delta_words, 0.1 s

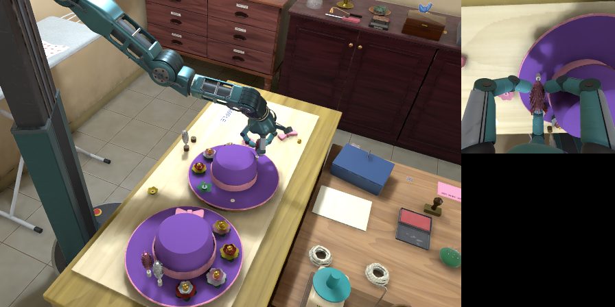R 145 912 1020, 0 100 0, -82 -1 -57, 23, tips 0 -20 136, 17 10 136, -17 10 136. Base. Camera 1001, 4 68 74, 100 -5 0

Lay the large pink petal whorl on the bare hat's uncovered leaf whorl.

R left 2 up 37 away 2 ccw 1 open 1t500500500i500500500m500500500 B500500500
